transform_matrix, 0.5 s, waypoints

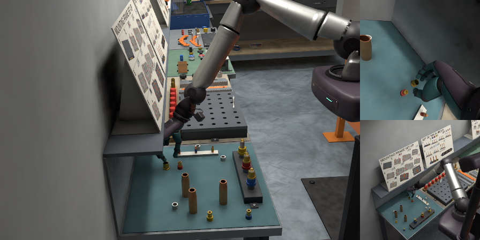R 639 -59 53, 0 0 -100, 96 28 0, 27, tips 15 26 124, 23 68 126, 6 68 125, -10 40 66, -21 39 59. Base. Camera 650 1075 753, -5 -89 -45, -100 8 -6
matrix: -0.279 0.960 -0.004 0.639 0.960 0.279 0.002 -0.059 0.003 -0.003 -1.000 0.053; gripper: 0.027; thumb: 0.015 0.026 0.124; index: 0.023 0.068 0.126; middle: 0.006 0.068 0.125; ring: -0.010 0.040 0.066; little: -0.021 0.039 0.059
base: 0.000 0.000 0.000

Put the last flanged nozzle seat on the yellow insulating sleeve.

matrix: -0.277 0.961 -0.002 0.651 0.961 0.277 0.001 -0.061 0.002 -0.002 -1.000 0.041; thumb: 0.015 0.025 0.124
